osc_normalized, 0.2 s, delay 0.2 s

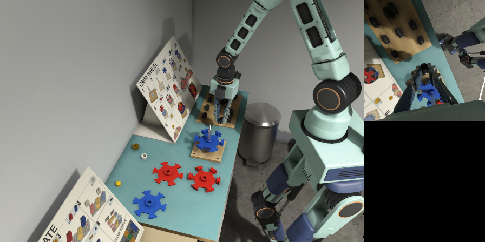R 307 -271 90, 0 -1 -100, -83 56 -1, 21. Base. Camera 604 796 996, -10 -76 -65, -99 12 0

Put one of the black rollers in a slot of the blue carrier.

[0.053, 0.278, 0.051, -0.002, 0.003, -0.168, 1.00, 0.000, 0.000, 0.000]
